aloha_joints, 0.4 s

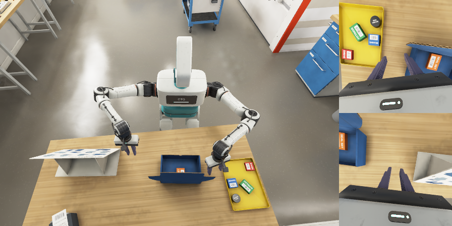R joints 131 58 -117 102 106 -87 41, 477 -313 960, 17 0 -99, 0 -100 0, 30. L joints 101 34 -88 83 88 -96 69, 565 203 924, 18 7 -98, 36 -93 0, 64. Torso joints 249. Base. Camera 823 -41 1960, -54 -3 -84, -3 100 -2
[1.761, 0.591, -1.529, 1.442, 1.528, -1.674, 1.207, 0.50, 2.279, 1.006, -2.034, 1.785, 1.845, -1.512, 0.707, 0.24, 0.249, 0.000, 0.000, 0.000]

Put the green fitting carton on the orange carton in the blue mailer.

[1.774, 0.688, -1.577, 1.196, 1.475, -1.647, 1.079, 0.50, 2.280, 1.005, -2.034, 1.785, 1.845, -1.513, 0.708, 0.24, 0.249, 0.000, 0.000, 0.000]
